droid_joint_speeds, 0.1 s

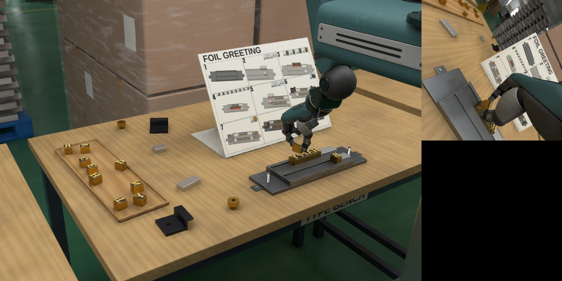R joints 10 79 127 -66 -24, 391 -58 940, 4 -26 -97, 99 15 0, 11, tips 15 29 124, 15 65 125, 7 44 66. Torso joints 969. Base. Camera -369 705 1450, 76 -49 -43, -54 -84 1

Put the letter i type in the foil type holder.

[0.68, 0.02, -0.09, 0.11, 0.02, 1.00, 0.000, 0.000, 0.000, 0.000, 0.000, 0.000, 0.000, 0.000, 0.000, 0.000, 0.000, 0.000, 0.00]
